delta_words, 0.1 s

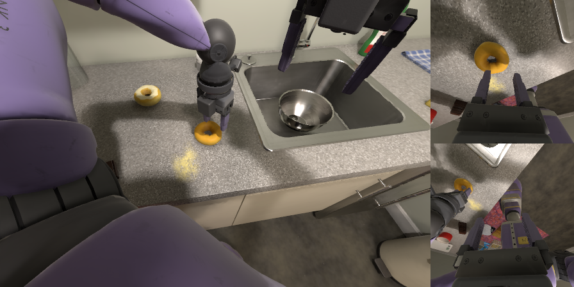R 122 112 187, 0 100 0, 81 0 -59, 68. L 0 303 282, 0 100 0, 81 0 -59, 40. Camera 380, 0 82 58, 100 0 0

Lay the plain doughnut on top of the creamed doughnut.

R right 0 tipaway 0 L down 4 tipaway 0
